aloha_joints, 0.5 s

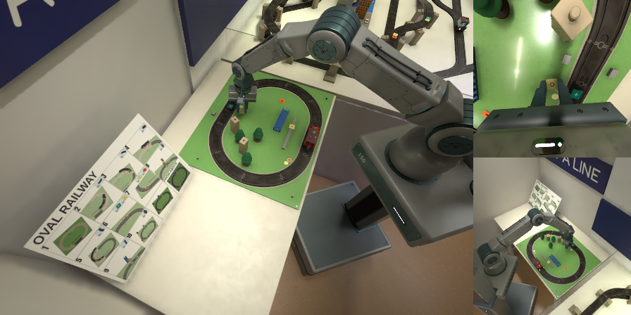R joints 42 65 -13 75 17 43 -132, 456 -474 834, -1 0 -100, 95 -32 -1, 22. Torso joints 613. Base. Camera 689 192 1617, -16 -48 -86, -96 28 2
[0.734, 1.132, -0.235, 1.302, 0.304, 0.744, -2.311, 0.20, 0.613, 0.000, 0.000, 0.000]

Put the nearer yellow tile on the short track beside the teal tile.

[0.785, 1.298, -0.311, 0.911, 0.364, 0.979, -1.981, 0.15, 0.613, 0.000, 0.000, 0.000]
